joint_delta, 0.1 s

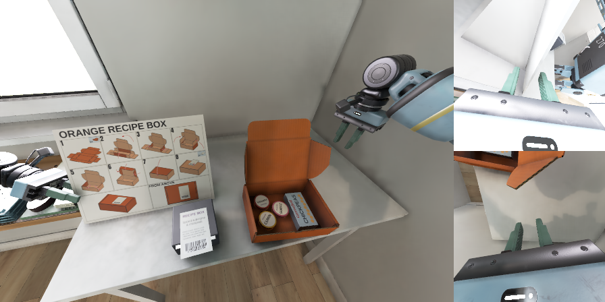R joints 116 46 -68 71 82 -107 -94, 603 -382 195, 0 0 -100, 89 46 0, 28. L joints 93 69 -76 61 146 -97 -74, 473 449 91, -9 -88 -47, -85 -18 50, 40. Torso joints 369. Base. Head 0 41. Camera 211 0 499, 75 0 -66, 0 -100 0

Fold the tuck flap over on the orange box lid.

R499501500502500501502500 L501501501498500497500500 B500500500 E499500
